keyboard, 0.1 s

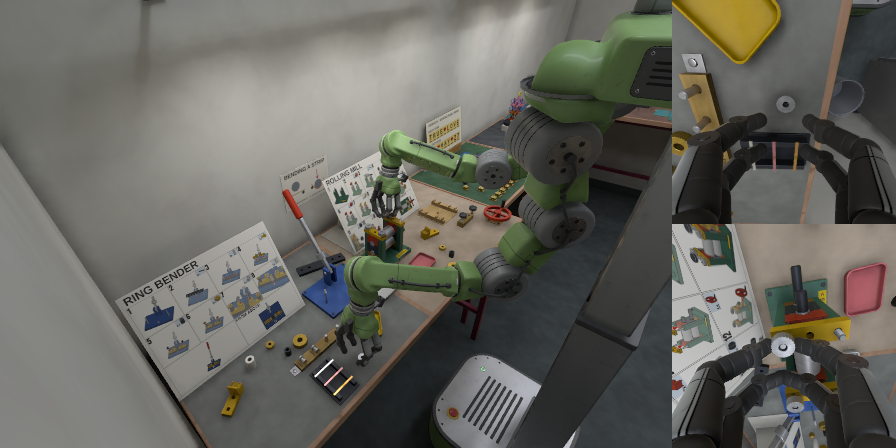R 121 679 1003, -13 99 -10, 60 0 -80, 16, tips 18 -17 146, 18 16 146, -18 4 141, -18 -6 141. L -1 781 526, -12 99 -11, 70 0 -71, 35, tips 18 26 147, 18 -26 146, -18 -26 147, -18 26 146. Base. Camera 841, -4 58 82, 100 7 0

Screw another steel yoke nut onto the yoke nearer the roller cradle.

R> a1 w3 e11 x15
